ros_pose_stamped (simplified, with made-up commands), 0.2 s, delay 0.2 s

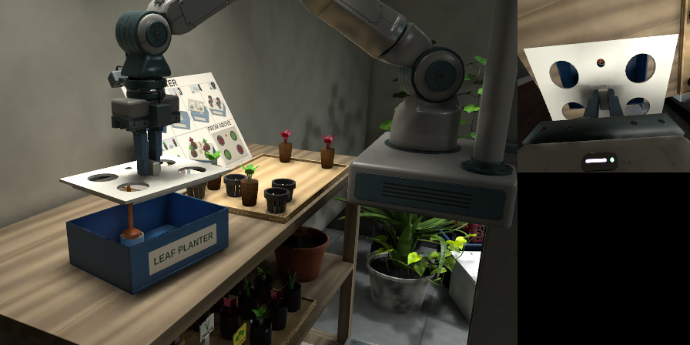R 457 476 168, 0 1 -100, -22 -98 -1, 16. Base. Camera -67 1150 404, 40 -87 -28, -91 -42 1
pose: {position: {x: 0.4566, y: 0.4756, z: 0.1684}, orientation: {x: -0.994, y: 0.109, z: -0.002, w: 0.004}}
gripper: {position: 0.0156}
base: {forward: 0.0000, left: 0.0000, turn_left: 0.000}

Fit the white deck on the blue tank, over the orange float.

pose: {position: {x: 0.4571, y: 0.4778, z: 0.1649}, orientation: {x: -0.994, y: 0.107, z: -0.001, w: 0.003}}
gripper: {position: 0.0096}
